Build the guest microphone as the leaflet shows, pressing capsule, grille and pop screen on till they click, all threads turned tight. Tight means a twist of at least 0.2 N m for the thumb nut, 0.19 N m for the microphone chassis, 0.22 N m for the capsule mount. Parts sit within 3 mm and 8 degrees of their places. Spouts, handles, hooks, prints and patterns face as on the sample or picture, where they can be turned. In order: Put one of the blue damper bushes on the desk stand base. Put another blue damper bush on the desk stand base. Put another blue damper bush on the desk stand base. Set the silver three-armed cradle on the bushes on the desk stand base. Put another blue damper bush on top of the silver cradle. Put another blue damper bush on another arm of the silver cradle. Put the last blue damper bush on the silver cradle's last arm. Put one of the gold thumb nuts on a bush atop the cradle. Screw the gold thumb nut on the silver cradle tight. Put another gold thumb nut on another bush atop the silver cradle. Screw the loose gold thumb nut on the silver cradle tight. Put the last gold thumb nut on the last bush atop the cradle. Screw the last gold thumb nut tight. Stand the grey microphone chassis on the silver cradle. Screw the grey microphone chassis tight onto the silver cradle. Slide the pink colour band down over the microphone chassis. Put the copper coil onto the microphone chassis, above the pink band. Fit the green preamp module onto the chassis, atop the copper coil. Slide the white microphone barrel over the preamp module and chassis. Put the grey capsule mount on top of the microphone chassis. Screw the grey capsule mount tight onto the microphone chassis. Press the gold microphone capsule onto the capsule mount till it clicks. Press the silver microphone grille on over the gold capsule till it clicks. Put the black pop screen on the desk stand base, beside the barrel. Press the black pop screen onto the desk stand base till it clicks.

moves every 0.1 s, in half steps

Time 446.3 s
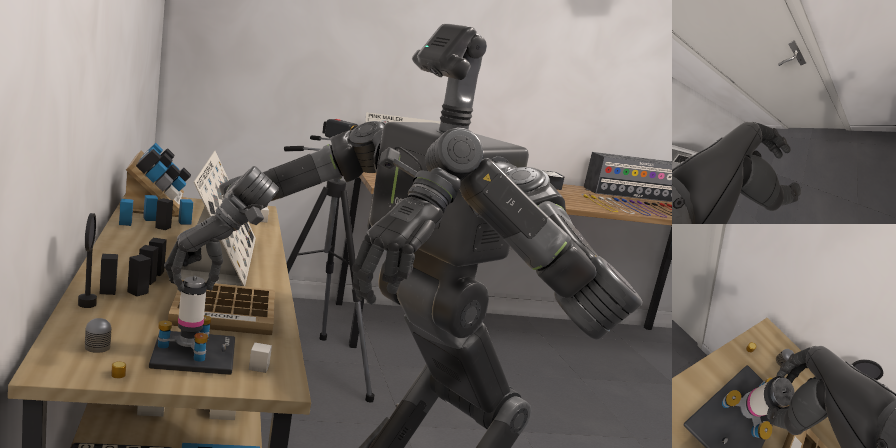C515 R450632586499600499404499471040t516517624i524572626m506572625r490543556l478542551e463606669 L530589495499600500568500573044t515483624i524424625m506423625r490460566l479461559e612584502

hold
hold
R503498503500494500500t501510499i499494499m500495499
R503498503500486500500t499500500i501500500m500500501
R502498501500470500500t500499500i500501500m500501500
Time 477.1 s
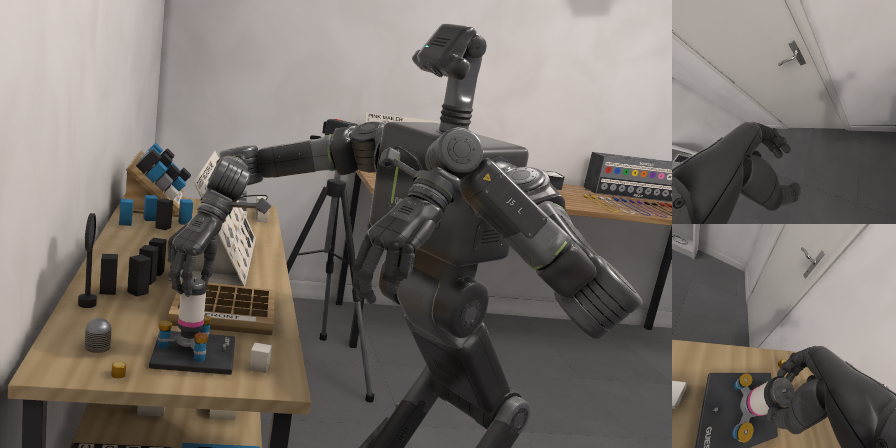C515 R450633586500600500453500412043t515517625i524574626m506576625r490540565l478539560e458592686 L530589496499600500568500573044t515483624i524424625m506423625r490460566l479461559e612584502

Rt500511498i499496499m500495498r500501498l501500498
R502498501500502500500t501518496i499492498m500491497r500500497
R502498501500516500500t501519496r500500497l501500497
R500498500500534500500t501519496i499490498m500490498r500500497e497502486
R499498502500558500500t502519496r500500497l500500498
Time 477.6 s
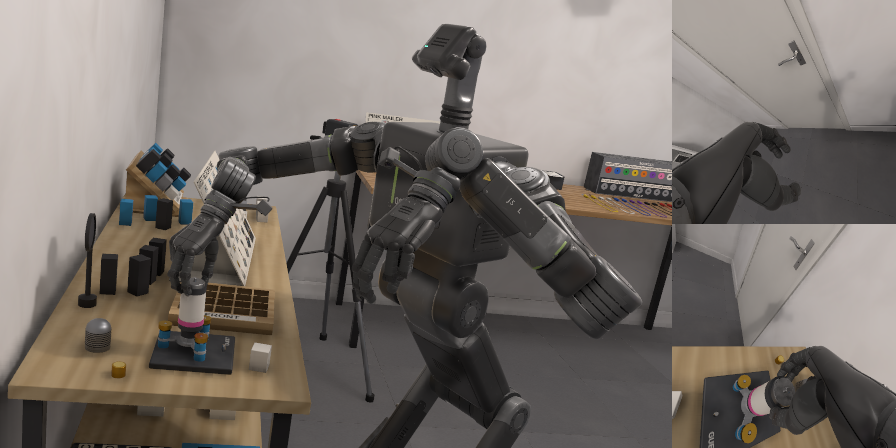C515 R451633586500600500443500418040t512519624i524573625m507575625r490540562l479539556e458593685 L530589496499600500568500573044t515483624i524424625m506423625r490460566l479461559e612584502

R499498502500580500500t505519496i499492499r500500497l500500498
R500498500500590500500r500500497l500500498
R502496501499590502500t511519497i498491499m499492498r500501497l500501498
R502496501499574502500t516519497i497491498l500501498
R502496501500556500500t520519497i497490498l500501498e505508446
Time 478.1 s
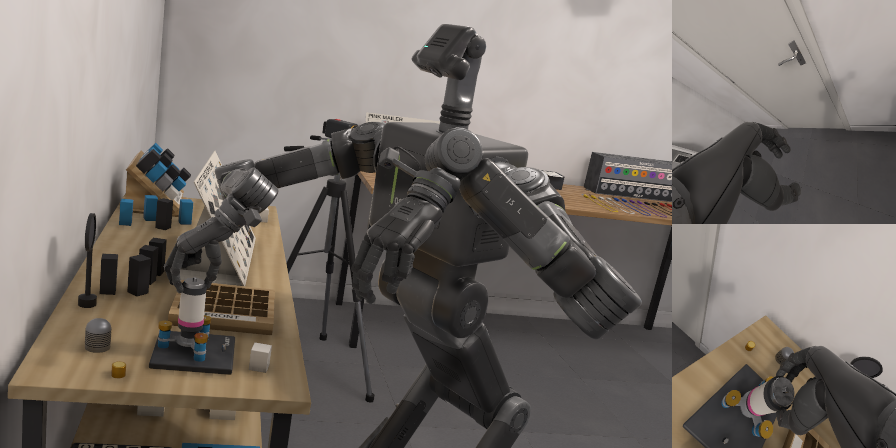C515 R450633586500600500404500473038t503520623i526573626m507573625r491541558l479540553e459598670 L530589496500600500568500573044t515483624i524424625m506423625r490460566l479461559e612584502

R502496501500534500500t522519497r499501499l500501498
R505496493500514500500
Rt519516497m500498499r500501499l500501499
Rt517513498i498492498m500499500r500502499
Rt513509499i498495499m500499500r500501499
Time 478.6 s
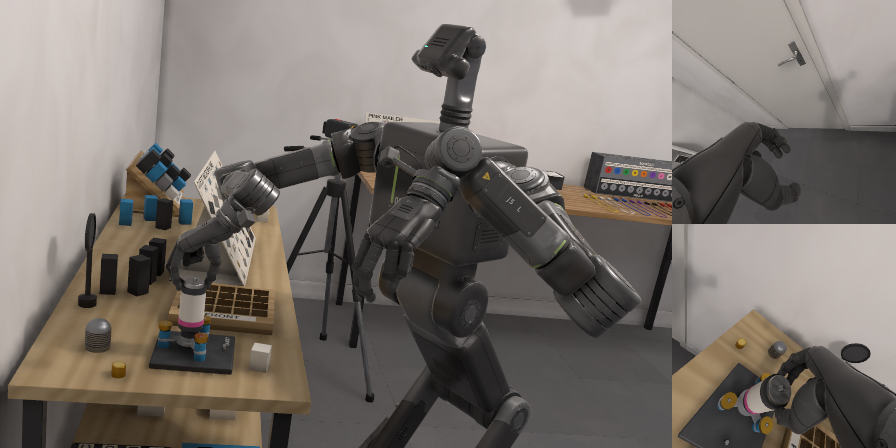C515 R450633588500600501401500487035t505522623i524573625m506569624r490542556l478542551e459598667 L530589496499600500568500573044t515483624i524424625m506423625r490460566l479461559e611584502

R504494489t505503500i500498500m500499500r500499500
R504492489t501500500i501500500m500500499
Rt501499500i501501500m500501500r500499501
R506490491t502498500i500502500m500502500
R505476493500490500500t503498500i500503500m500502500
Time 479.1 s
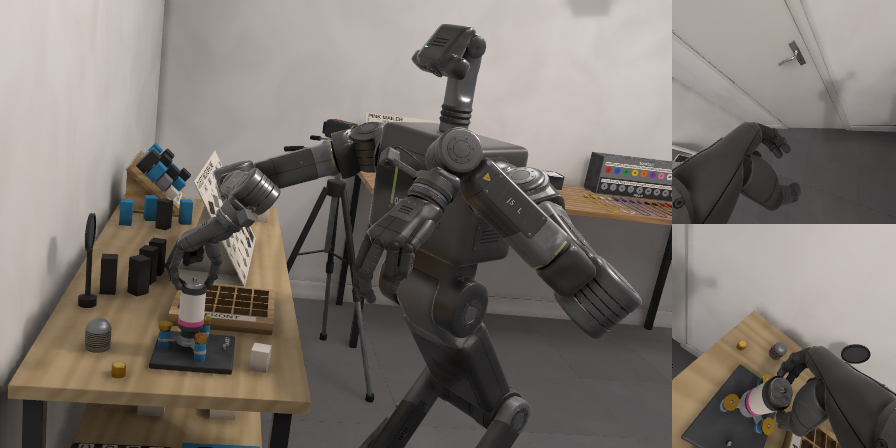C515 R450632587500600500401500487042t503517623i525575625m505573625r490541557l478542551e459598666 L530589496499600500568500573044t515483624i524424625m506423625r490460566l479461559e612584502

R499458493500480500500t505496501i500505500m501505500r500500501l500499501
R481442477500468500500t507491501i500510500m501511500r500498503l501497503
R460440460500460500500t507488501i499512500m501515500r500499506l500499503
R440472439500456500500t506491501r500500504l501499505
R430510427498454499500t504495500m500505500r500500503
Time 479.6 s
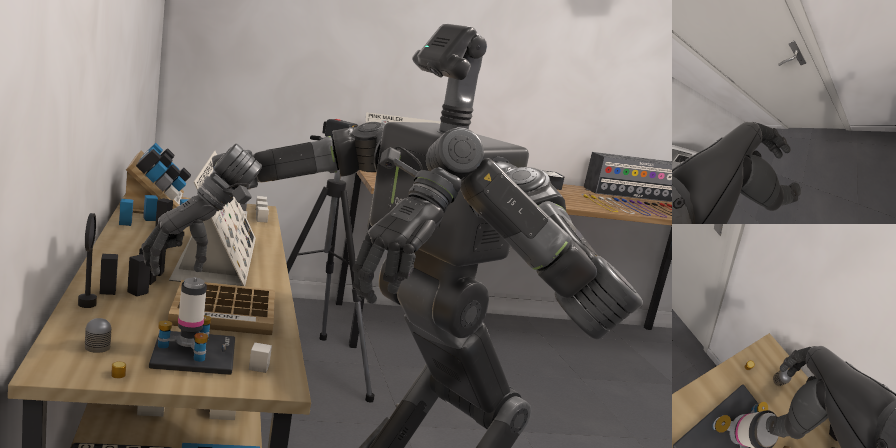C515 R441622576500600501410500457068t513505624i524588626m506588625r490540562l479540556e457591665 L530589496499600500568500573044t515483624i524424625m506423625r490460566l479461559e612584502

R428542426498454499500r500500502l500500503e503500471
R430556429497454501500r500500502l500500502e505504465
R437572436497454501500r500500502l500500502
R448584447499454502500r500500502
R466596467499456502500
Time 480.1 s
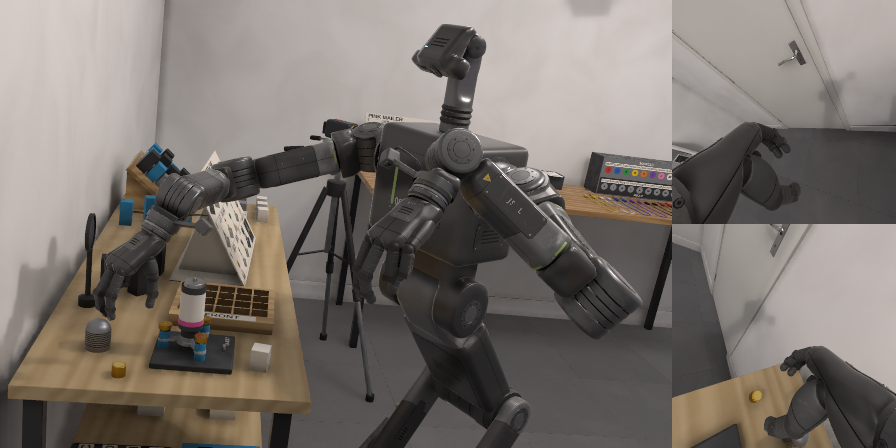C515 R425639559500600501434501424069t514505624i524589625m506589625r490540565l479540559e459593655 L530589495499600500568500573044t515483624i524424625m506423625r490460566l479461559e612584502

R483602484497458501500
R493594497497464501500
R499570502497474501500
R501544503497486501500
R503528503500494500500
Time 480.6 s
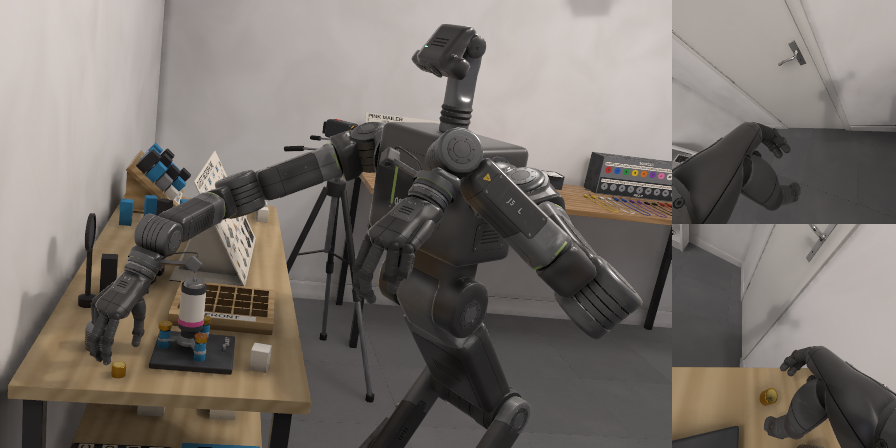C515 R423657558500600500454500411069t515505624i524589625m506589625r490540566l479540559e463601652 L530589496499600500568500573044t515483624i524424625m506423625r490460566l479461559e612584502

R501512503
hold
hold
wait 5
R499508504t500507500i500495500m500494500
R499520504t500512500i500489500m500489500
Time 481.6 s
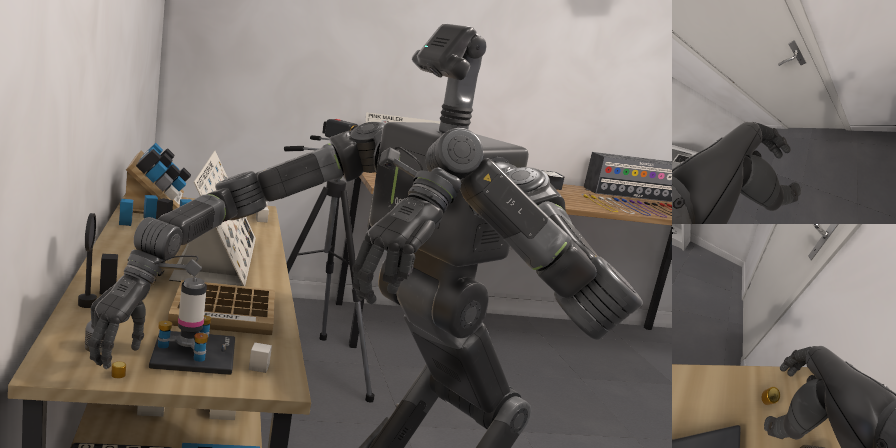C515 R423660558500600500454500411067t515506624i524588626m506588625r490540566l479540559e463602651 L530589495499600500568500573044t515483624i524424625m506423625r490460566l479461559e612584502

R500528504t500513500i500488500m500488500
R501526503t500511500i500488500m500488500
R501520503t500510500i500488500m500488500
R502512501t500509500i500487500m500488500
R501506503t500509500i500488500m500488500
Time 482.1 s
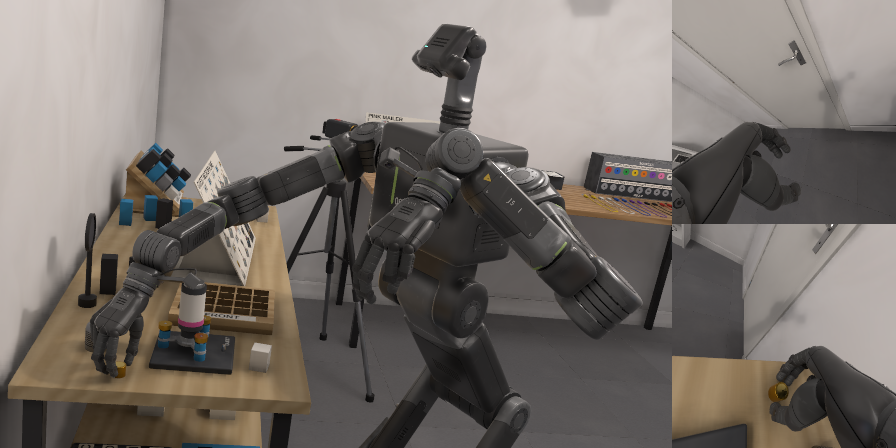C515 R423666558500600501454500411028t515524624i524567626m506567625r490540566l479540559e465604650 L530589495499600500568500573044t515483624i524424625m506423625r490460566l479461559e612584502

Rt500510500i500494500m500495500
Rt500503500i500498499m500498500
Rt501505498i499496498m500498498
Rt502510496i499492497m500493497r500500498l500500498
R499498502t502516495i498490497m500492496r500500497
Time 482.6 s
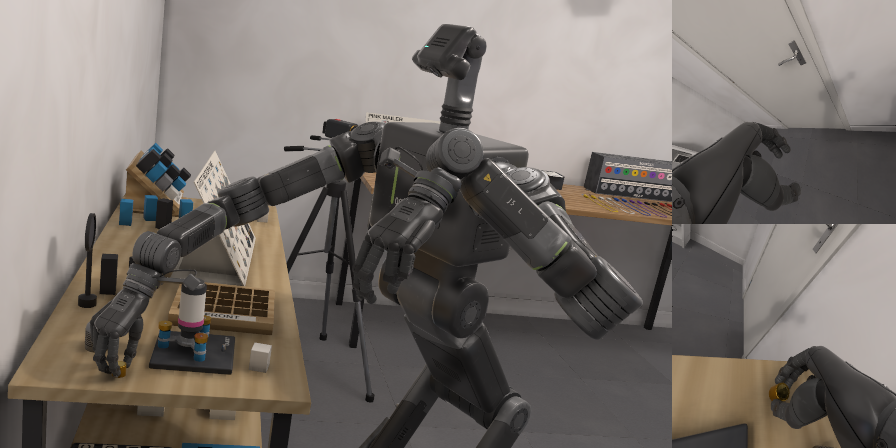C515 R423666558500600501454500411020t515528624i524562625m506563625r490540565l479540559e465604650 L530589495499600500568500573044t515483624i524424625m506423625r490460566l479461559e612584502

Ri499491498l501500497
Rr500500497
Rm499493498r500500497l501501498
Rr500500497l500500498
hold
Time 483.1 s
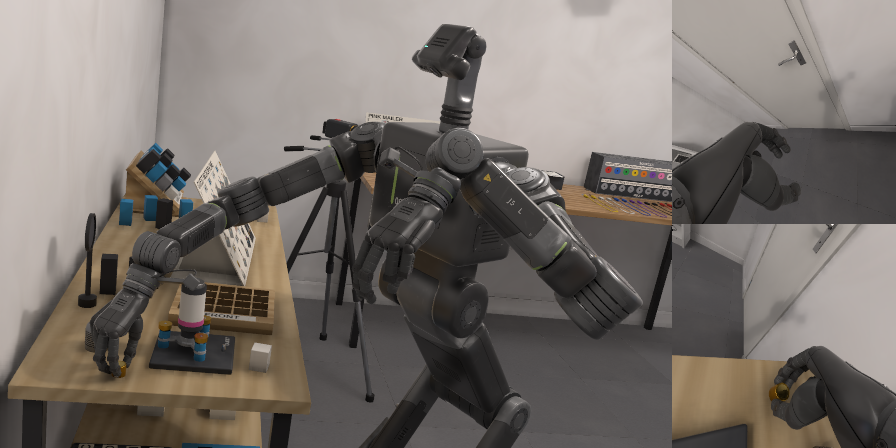C515 R423666558500600501454500411019t515528624i524561626m506562625r491540560l479540555e465604650 L530589496499600500568500573044t515483624i524424625m506423625r490460566l479461559e612584502

Ri498492497r500501497l500500498
R501494503
R501476503
R502452505t502516495r499501499l500501498e485478516
R510424513t502514496i499493498m500494498r499501499e477468532
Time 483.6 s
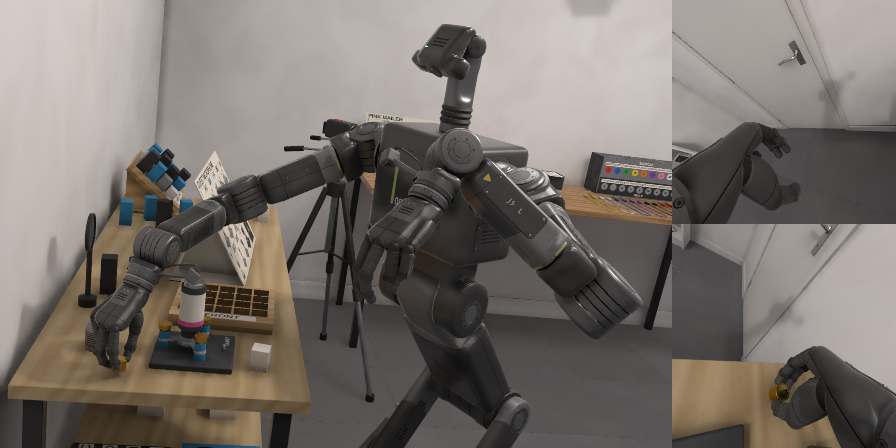C515 R423662558500600500454500411018t515528624i524561625m506562625r490541557l479540552e464603651 L530589495499600500568500573044t515483624i524424625m506423625r490460566l479461559e612584502

R521404523e474464543
R533396535r500501499l500501499e476466555
R542396545t502516496i498491497m500493497e477466562
R549408554r500502499e483470564
R553408560e487470566
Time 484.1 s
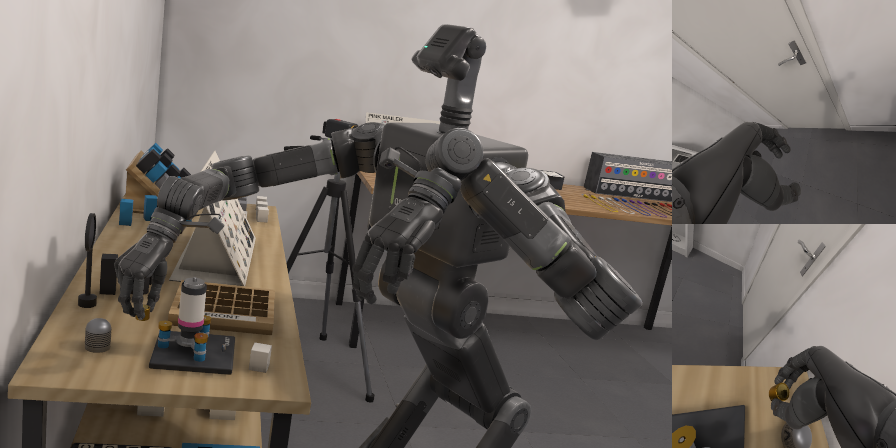C515 R432637567499600500454500411019t515528624i524561625m506562625r490542556l478542551e457594666 L530589496499600500568500573044t515483624i524424625m506423625r490460566l479461559e612584502

R558416564e490470567
R564422567
R564428567
R563438564
R542478545501500498500
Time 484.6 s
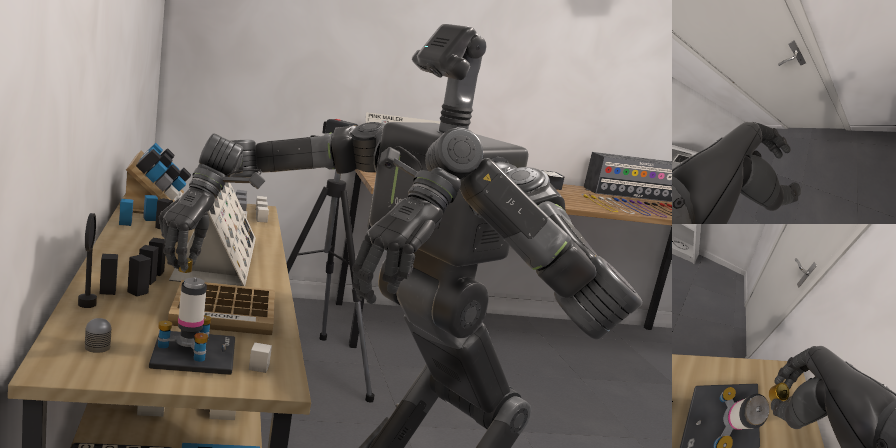C515 R446620582499600500454500411019t515528624i524561625m506562625r490543556l478542551e456587682 L530589496499600500568500573044t515483624i524424625m506423625r490460566l479461559e612584502

R523516524
R507532509
R501524503
R500510500
hold
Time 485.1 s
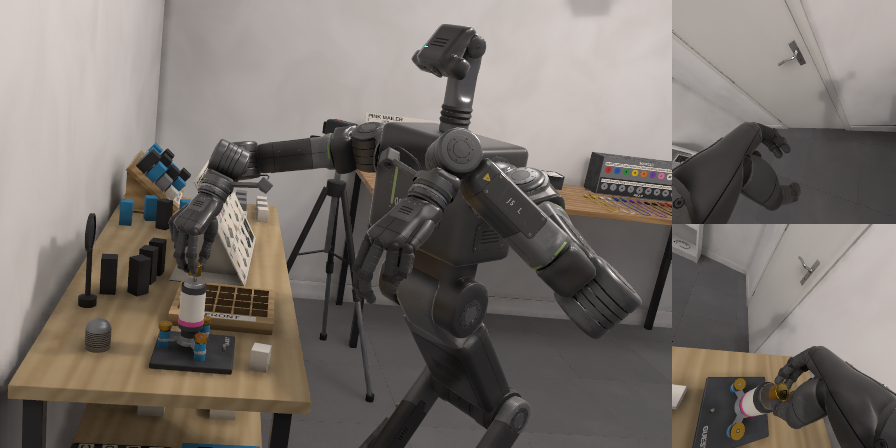C515 R450623586500600500454500411019t515528624i524561625m506562625r490543556l478542551e457589686 L530589496499600500568500573044t515483624i524424625m506423625r490460566l479461559e612584502

hold
hold
R501498503
Rt502519494i498490497m499491496
R501500503t503530488i497484494m499486493l500500501
R500504504t504532486i497483493m499484492
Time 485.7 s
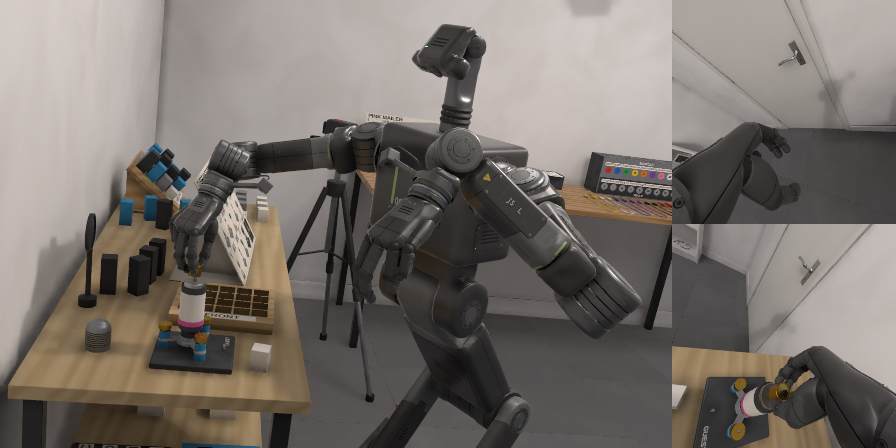C515 R450623586500600500454500411017t515529624i524561625m506562625r490543556l478542551e457589686 L530589496499600500568500573044t515483624i524424625m506423625r490460566l479461559e612584502

R500510504t504534486i497481493m500483492
R501514503t504533486l501500500
Rm499483492
R501504503
hold
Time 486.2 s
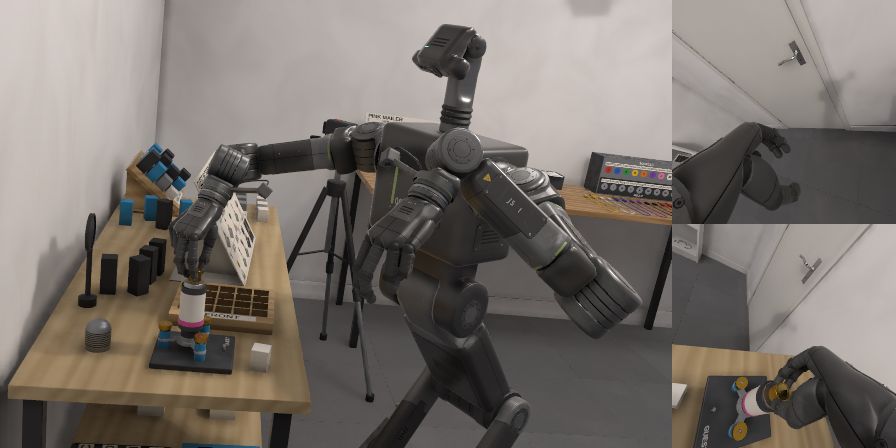C515 R450626586500600500454500411017t515529624i524560626m506561625r490543556l478542551e458590686 L530589496499600500568500573044t515483624i524424625m506423625r490460566l479461559e612584502

Rt504532487i496483493
Rt504531488m499484493
R501504503
R500510504
R500514504t503530488m500486493
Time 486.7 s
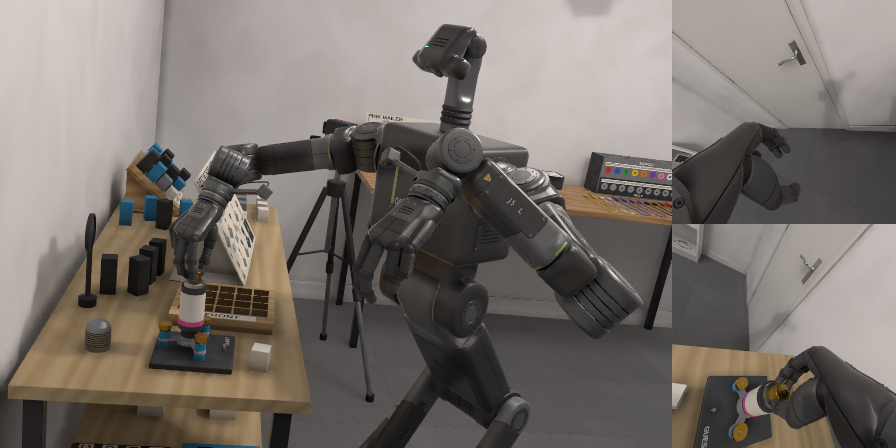C515 R450626586500600500454500411017t515529624i523561626m505561625r490543556l478542551e458591686 L530589496499600500568500573044t515483624i524424625m506423625r490460566l479461559e612584502

R500518504i498484494
R500522504
R500528504
R499532504t504532487i498482493m500485493
R499536504t504533486m499484493
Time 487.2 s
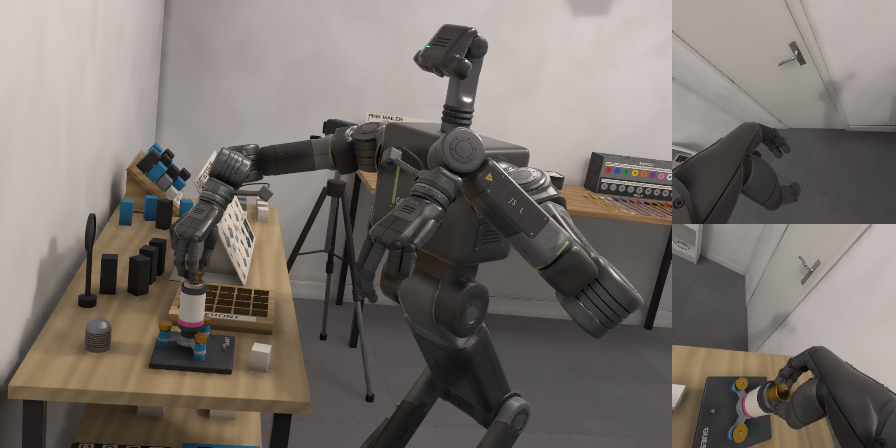C515 R450627586499600499454498411017t515528624i524560625m506560624r490543556l478542551e458591686 L530589496499600500568501573044t515483624i524424625m506423625r490460566l479461559e612584502

R500536504t504535485i497481493m499484493
hold
Rt504536484i496482492
Rt504535485
hold
R500526506
R500518506
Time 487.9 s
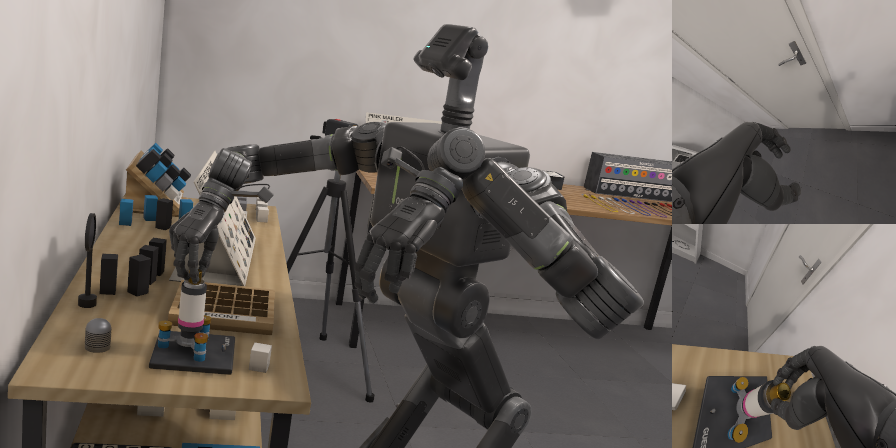C515 R450627586499600499454499411016t515529624i526559625m506561624r490543556l478542551e458591686 L530589496499600500568501573044t515483624i524424625m506423625r490460566l479461559e612584502

R499512504
R499504504
R500498504
R500492504t504534486i495483494
R500492504
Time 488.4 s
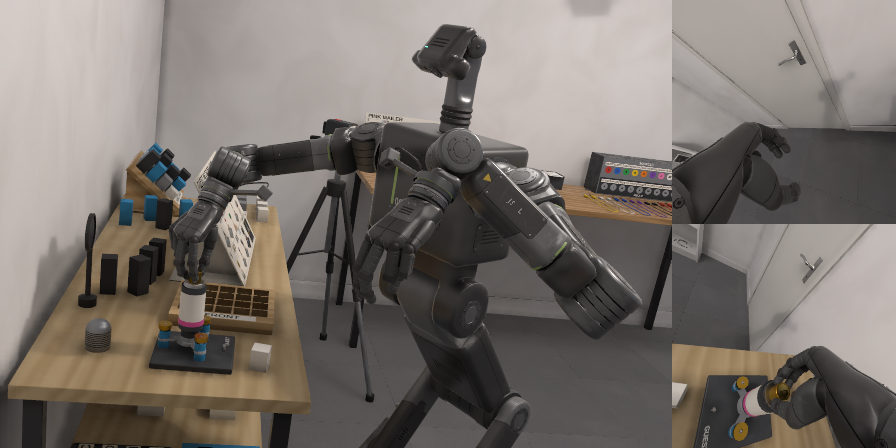C515 R450627586500600500454500411017t515529624i525560625m506561625r490543556l478542551e458591686 L530589495499600500568500573044t515483624i524424625m506423625r490460566l479461559e612584502

R500492504t503532487i495483493m499484493
Rt503530488i496483493m500485493
Rt503527490i497484494m500486494
Rt502520494i498488496m500490496
R500490504t500507499i499496499m499496499
Rt499500500i499501500m499500500
R500490504t500499500i499501500m499501500
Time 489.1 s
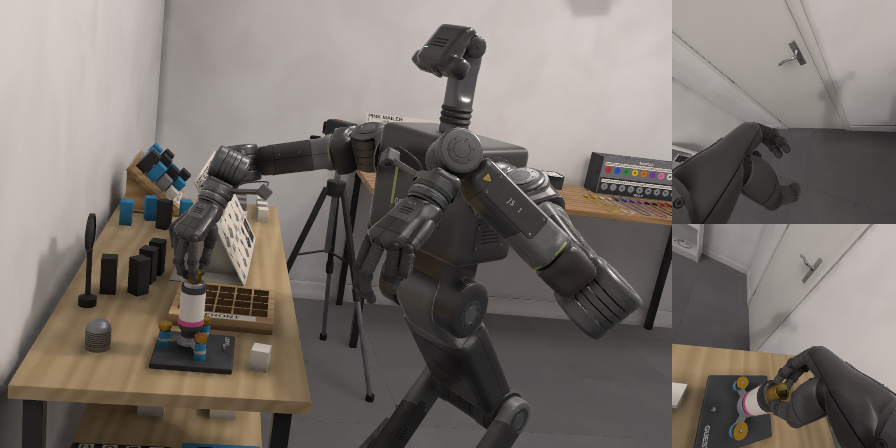C515 R450626586500600500454500411021t515527625i525562627m505563626r490543556l478542551e458591686 L530589495499600500568500573044t515483624i524424625m506423625r490460566l479461559e612584502

R499488504t500499499i499501499m500501499
R497478503t500498499i499501499m500502499e494484498
R489470500t500495499i499505499m500505499r500499501l500499501
R460472497t500491500i499513499m500511500r500500503l500500503
R429486495t500487501i500516500m501515501r500499504l500498505
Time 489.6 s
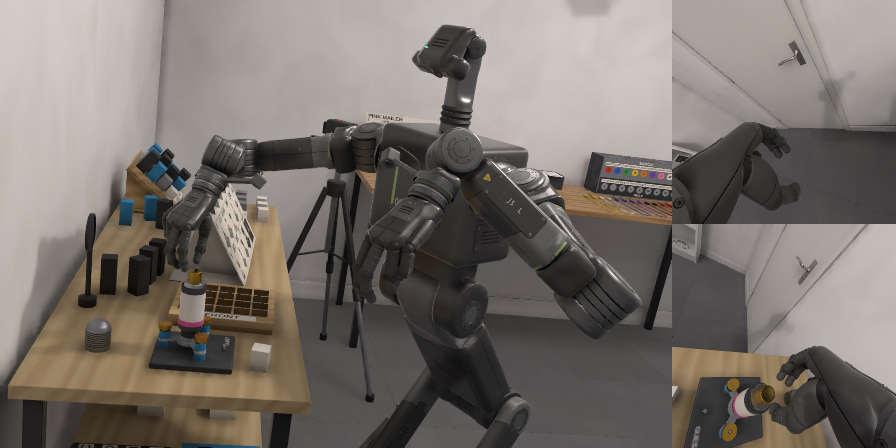C515 R445621586500600500454500411037t515520624i523573625m505572625r490543558l478541553e457588686 L530589496499600500568500573044t515483624i524424625m506423625r490460566l479461559e611584502

R410510494t500485501i500516500m501517501r500496505l500499503
R408534493t500484500i500515500m501517500r500498506l501498504
R408548493t500483500i500515500m501517500
R408552493t500483500i500516500m500517500r500501503l501499503
R412554495t500486499i500514499m500515500r500500502
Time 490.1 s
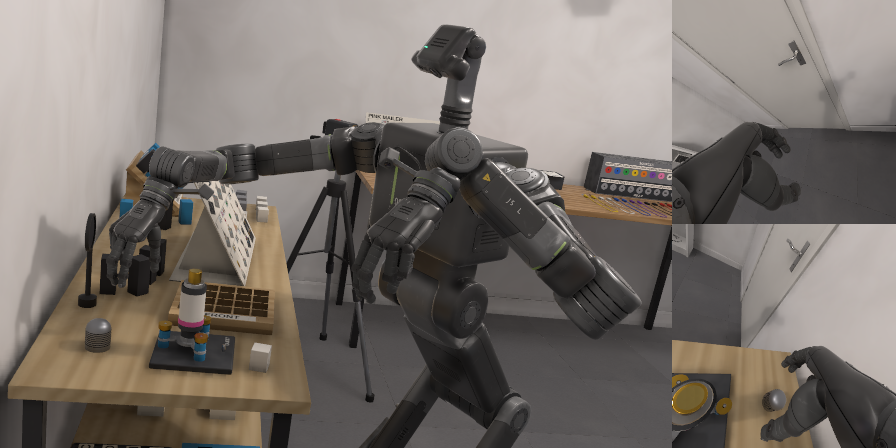C515 R421631584501600501454501411092t515493624i524600626m506600626r490541565l479539559e456590680 L530589496499600500568500573044t515483624i524424625m506423625r490460566l479461559e611584502

R416556494m500509499
R427564494i500503499l500500501
R443566497
R468558498
R488546502
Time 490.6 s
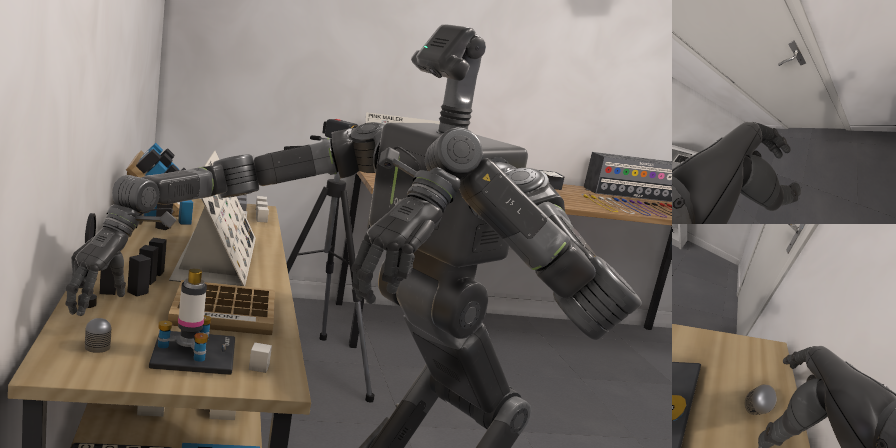C515 R406646582501600501454501411096t515488623i523605625m506606625r490540566l479539560e458595670 L530589496499600500568500573044t515483624i524424625m506423625r490460566l479461559e611584502

R499530502e503506497
R501518503
R502506501
hold
hold
hold
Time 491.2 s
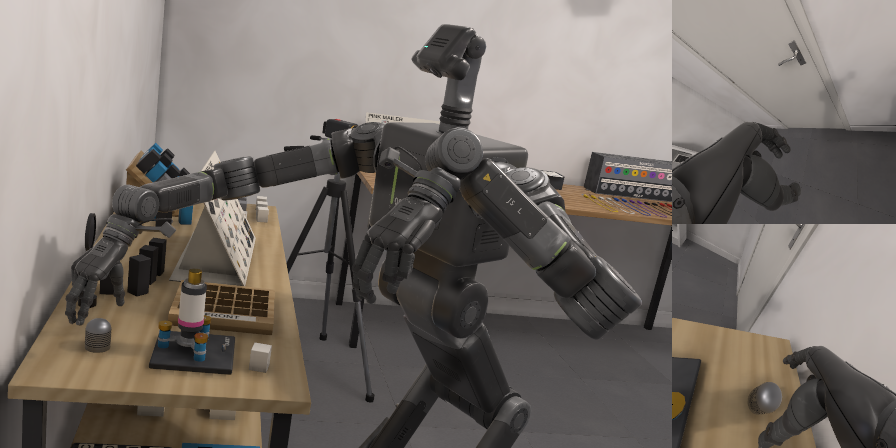C515 R406650582500600500454500411096t515488623i523605625m506606625r490540566l479539560e458596669 L530589496499600500568500573044t515483624i524424625m506423625r490460566l479461559e612584502

hold
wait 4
R500512500t500509501i500494501m500494500
R500528500t500515501i500488501m500488500
R502540501t500514501m500487500
R501540503t500512500i500494498m500487500
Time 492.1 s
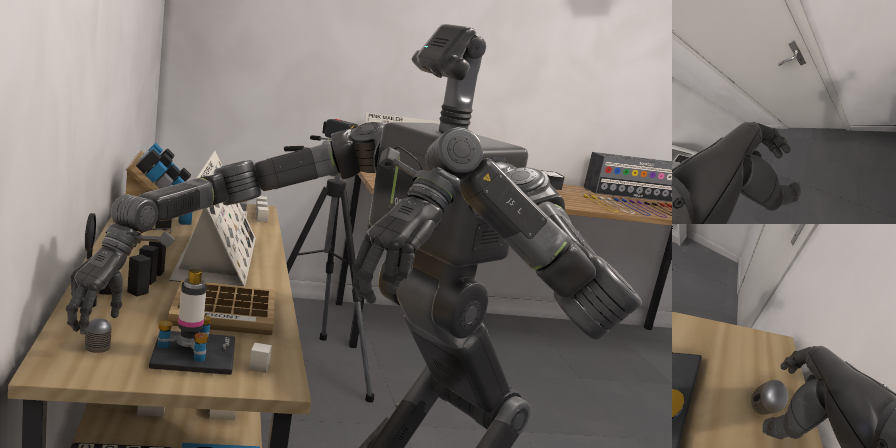C515 R406657582500600500454500411074t515503625i523592626m506593625r490540566l479539560e459598668 L530589496499600500568500573044t515483624i524424625m506423625r490460566l479461559e612584502

R501536503t500512500i500493499m500488500
R502528501t500513500i500489500m500488500
R502522501t500512500i500488500m500488500
R501514503t500510500i500488500m500488500
Rt500508500i500488500m500489500
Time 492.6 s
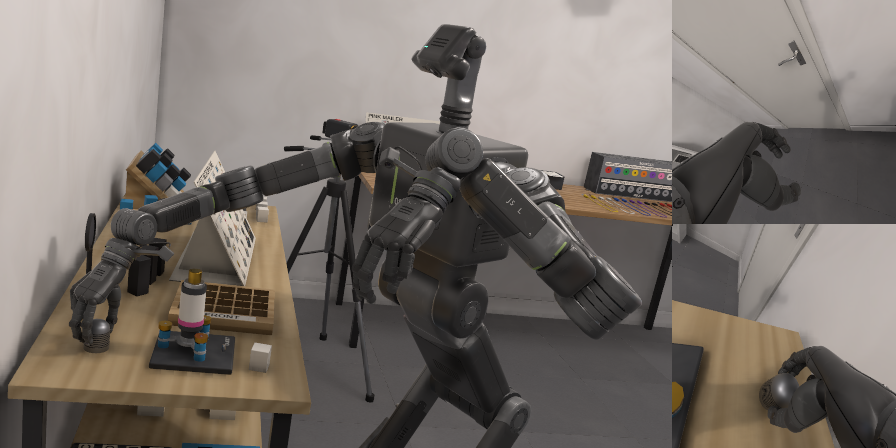C515 R406663582500600500454500411044t515518625i523577626m506577626r490540566l479539560e460601666 L530589496499600500568500573044t515483624i524424625m506423625r490460566l479461559e612584502

Rt500502499i500500499m500499499
R501502503t501512497i500498499m500496498r500500498l500501498
Rt502522495i499495499m500493497r500500497l501500497
Rt501521495i499492499m500490497r500500497l501500497
Rt501522495i499488498m500487497r500500497l501501497
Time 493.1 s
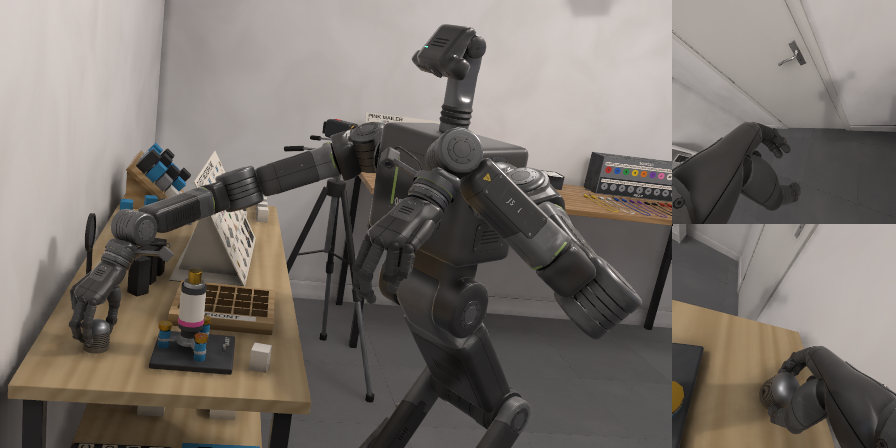C515 R406663582500600500454500411042t516520624i524577625m506577625r490540563l479539557e460602666 L530589496499600500568500573044t515483624i524424625m506423625r490460566l479461559e612584502

Rr500500497l501500498
Rr500500497l500500498
Rr500500497l500500498
hold
R501496503r500501497l500501498
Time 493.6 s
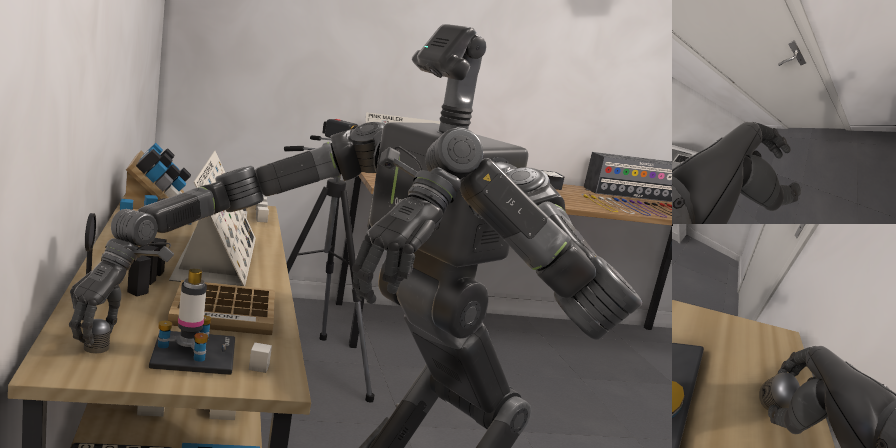C515 R406663582500600500454500411042t515520624i524576625m506576625r490540559l479540553e460602666 L530589496499600500568500573044t515483624i524424625m506423625r490460566l479461559e612584502

R503478503
R507452503
R523422503r499501499l500501499
R542404504
R555396507e488462547
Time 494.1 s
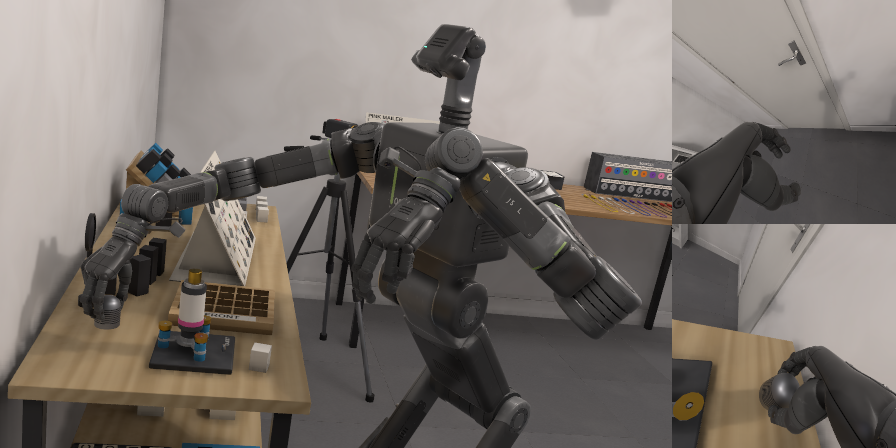C515 R412647583500600500454500411042t515520624i524576625m506576625r490542557l478541551e458597673 L530589496499600500568500573044t515483624i524424625m506423625r490460566l479461559e612584502

R565398509r500502499e489460543
R572404509
R576406509
R578410510
R581408509
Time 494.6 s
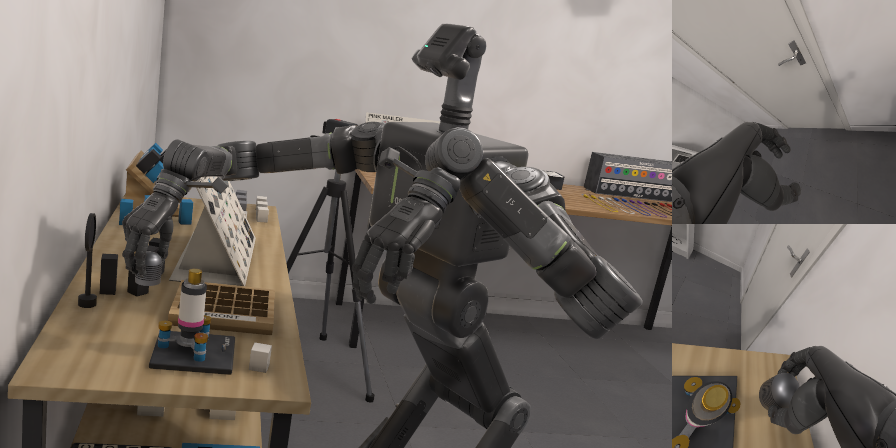C515 R430623585499600500454500411042t515520624i524576625m506576625r490543556l478542551e456588682 L530589496499600500568500573044t515483624i524424625m506423625r490460566l479461559e612584502

R582410509
R582416509
R580442511
R574472508e497486503
R547510506
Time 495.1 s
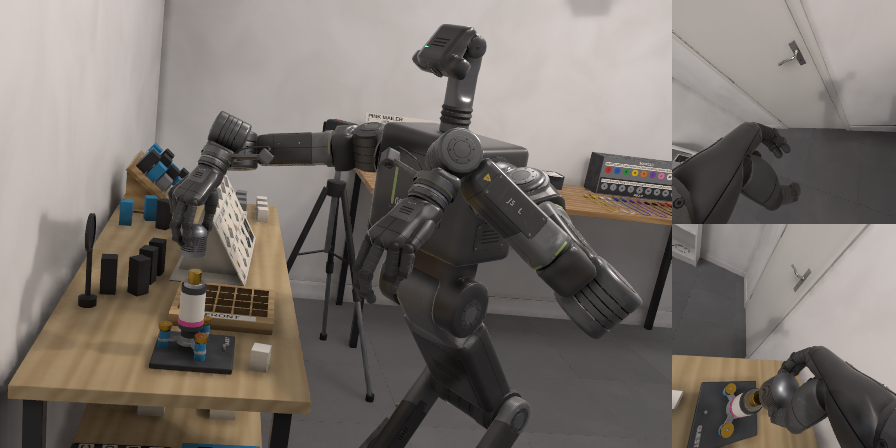C515 R449609587499600500454500411042t515520624i524576625m506576625r490543556l478542551e455583684 L530589496499600500568500573044t515483624i524424625m506423625r490460566l479461559e612584502

R518536503
R502540501
R499526502
R501510503
hold
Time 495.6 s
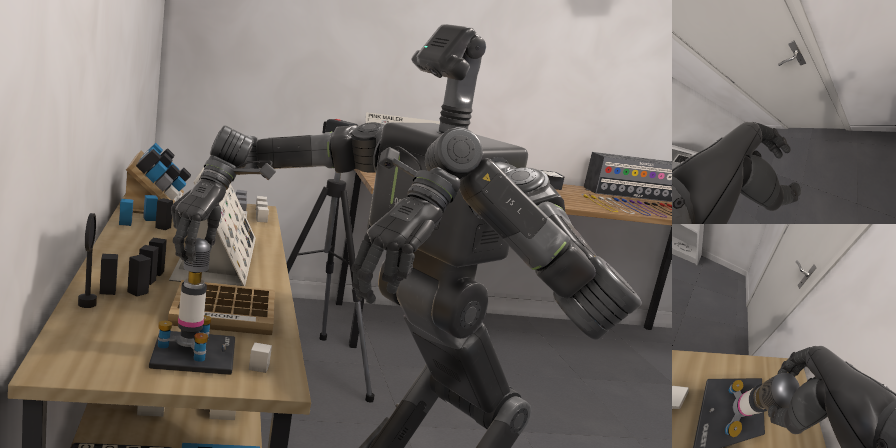C515 R451616587500600500454500411042t515520624i524576625m506576625r490543556l478542551e456586686 L530589496499600500568500573044t515483624i524424625m506423625r490460566l479461559e611584502

hold
hold
R500510500t502527493i498487498m500485496
R500522500t504539486i498481496m499479493
R502528501t504540485i498480495
R501526503t504542484i498479495m500478493
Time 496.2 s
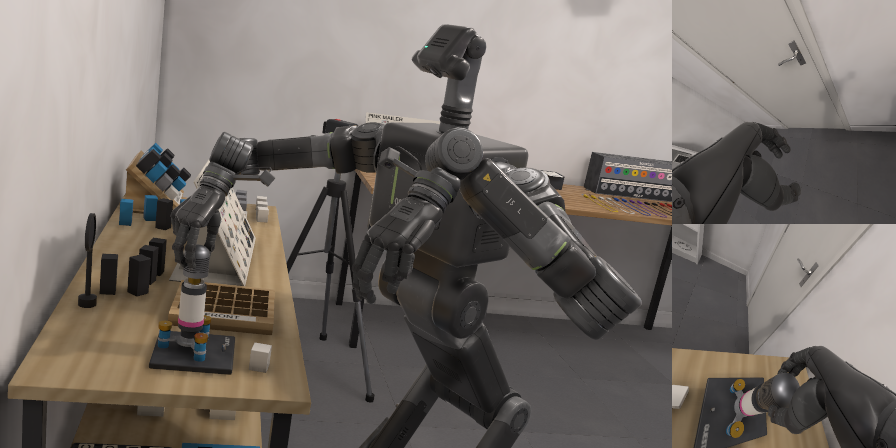C515 R451619587500600500454500411041t515520624i524575625m506576625r490543556l478542551e457587686 L530589496499600500568500573044t515483624i524424625m506423625r490460566l479461559e611584502

R501524503
R501518503t503535488i497483496m500481494l500501499
R501510503t503530491i497485497m499483495
hold
hold
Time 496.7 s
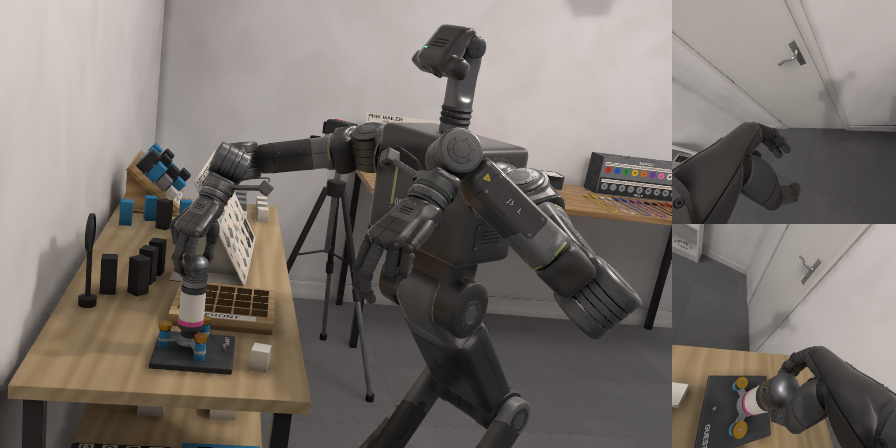C515 R451624587500600500454500411041t515520624i524575625m506576625r490543556l478542550e457589686 L530589496499600500568500573044t515483624i524424625m506423625r490460566l479461559e611584502

hold
R502504501
R502508501
R501512503
R501518503t503534489i498483496m500481494
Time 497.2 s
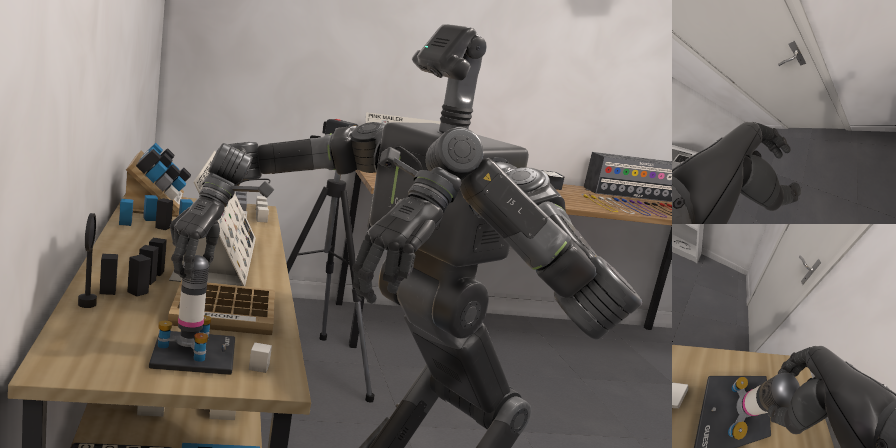C515 R451625587500600500454499411041t516520624i523575625m506576625r490543556l478542550e457590686 L530589496499600500568500573044t515483624i524424625m506423625r490460566l479461559e611584502

R501522503t503538486i498481495m500479493
R501528503t504541484i498479495m500478492
R501532503
R501536503m500479493
hold
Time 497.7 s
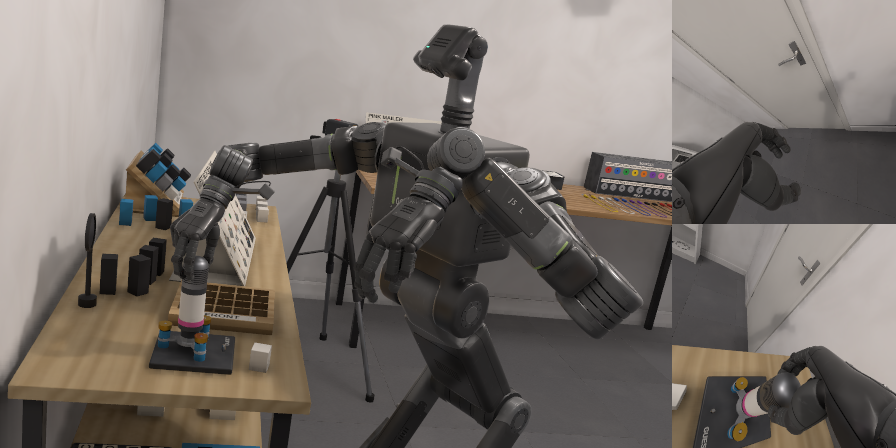C515 R451626586499600499454498411040t516519624i524574625m506575624r490543556l478542550e458590687 L530589496499600500568501573044t515483624i524424625m506423625r490460566l479461559e611584502

hold
R502526505
R502518505
R501510503
R503504503
R503498503
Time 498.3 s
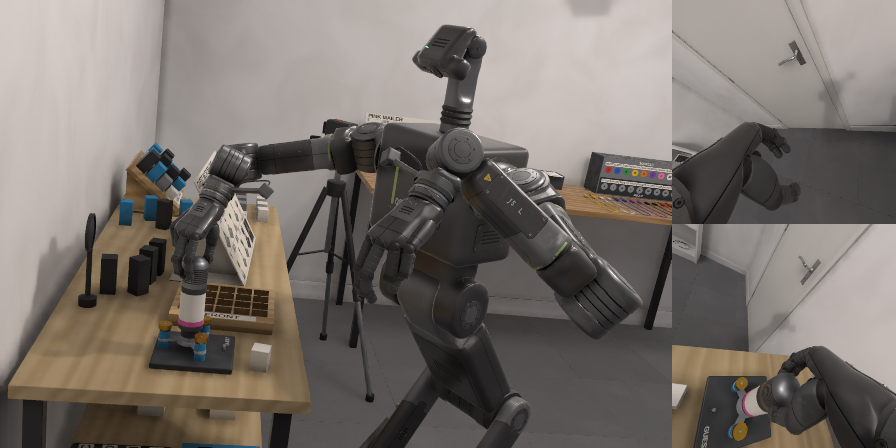C515 R451625587499600499454499411040t516519624i524574625m506575624r490543556l478542550e458590687 L530589496499600500568500573044t515483624i524424625m506423625r490460566l479461559e611584502

R503492503
R503492503
R503492503
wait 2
R503490503t502532490i498484497m500483495
R501488503t501511498i499494499m500494499
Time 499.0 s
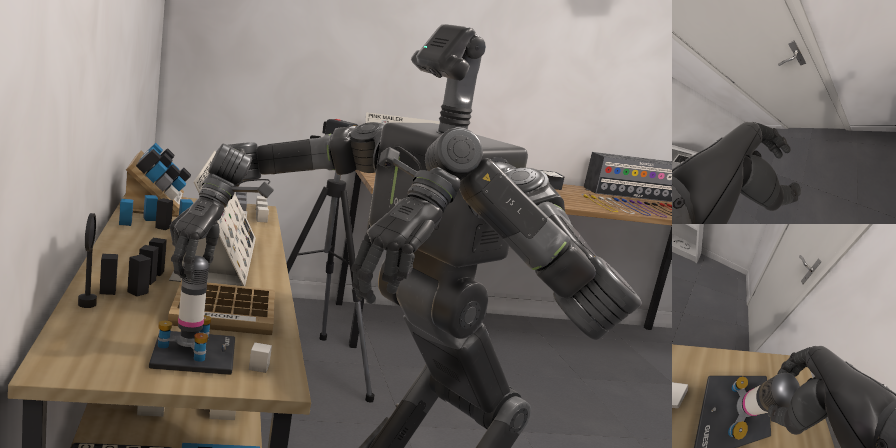C515 R451625587500600500454500411041t516520624i524575625m506576625r490543556l478542550e458590687 L530589496499600500568500573044t515483624i524424625m506423625r490460566l479461559e612584502

Rt500499500i500501500m500500499
R503486503t500499500m500501500
R503472503500502500500t500498500i500501500m500501500
R501456507500504500500t500498500i500501500m500501500
R500436526500506500500t500497500i500502500m500501500e495468517
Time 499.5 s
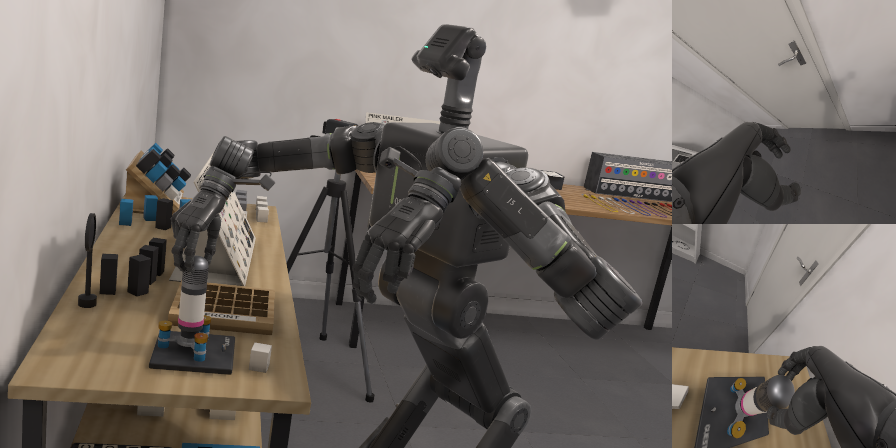C515 R451620587500600500453500412047t516517624i524578625m506579625r490543556l478542550e457588686 L530589496499600500568500573044t515483624i524424625m506423625r490460566l479461559e612584502

R499424551500508500500e499456540
R498428579500508500500t500497500r500499502l500499502
R499444599500508500500t499499500i500499500m500499500r500498506
R499464610501508498500t499500500i500498500m500498500r500499504l500499504
R499476614501508498500t499501500r500497504l501498506
